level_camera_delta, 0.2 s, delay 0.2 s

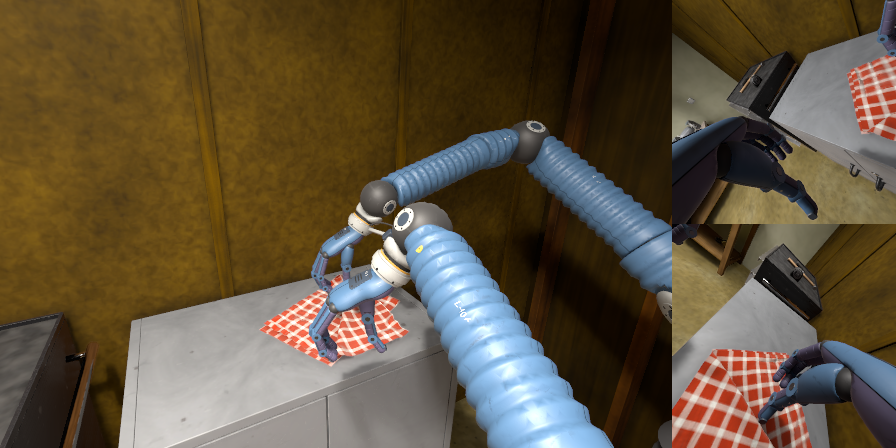R 6 433 765, 2 100 1, -99 3 -15, 39, tips 15 14 144, 23 68 142, 6 68 142, -10 69 138. L 25 397 500, 0 100 0, 100 0 3, 67, tips 15 5 143, 23 -77 142, 6 -77 142, -10 -78 137. Camera 1455, 0 33 94, 100 1 0

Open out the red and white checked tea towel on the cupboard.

R424506504499470500500t500499500i500500501m500500500r500500500 L541516562500498500477t500486501i500511500m500510500r500510500
